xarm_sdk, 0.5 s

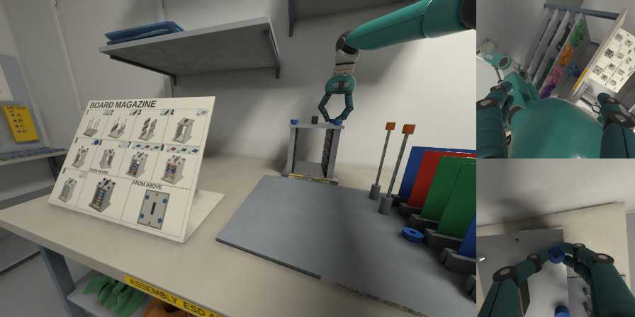R 348 -766 211, 9 -17 -98, -94 -33 -3, 17, tips 0 -18 145, 12 15 146, -12 17 147. L 95 362 85, 40 -71 -58, 61 -27 75, 126, tips 0 75 145, 12 -74 147, -12 -74 147. Base. Head -46 16. Camera 173 -67 230, 67 -69 -28, -72 -70 0
right.set_servo_cartesian([347.8, -766.1, 210.6, -178.3, -11.0, -71.3])
right.set_gripper_position(113)
right.move_thumb(0.0, -17.9, 144.6)
right.move_index(11.5, 14.6, 145.9)
right.move_middle(-11.5, 17.3, 146.6)
left.set_servo_cartesian([94.7, 362.3, 85.2, 127.9, 18.9, 43.4])
left.set_gripper_position(850)
left.move_thumb(0.0, 75.1, 145.4)
left.move_index(11.5, -74.0, 146.5)
left.move_middle(-11.5, -74.1, 146.5)
base.move(0.0, 0.0, 0.0)
head.move(-45.9, 16.1)

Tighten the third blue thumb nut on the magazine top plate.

right.set_servo_cartesian([347.3, -765.5, 210.5, -177.7, -10.7, -79.1])
right.set_gripper_position(7)
right.move_thumb(0.0, 8.3, 131.3)
right.move_index(11.5, -4.6, 137.7)
right.move_middle(-11.5, -7.7, 135.0)
left.set_servo_cartesian([94.3, 362.4, 85.0, 127.9, 18.9, 43.4])
base.move(-0.2, 0.0, 0.0)
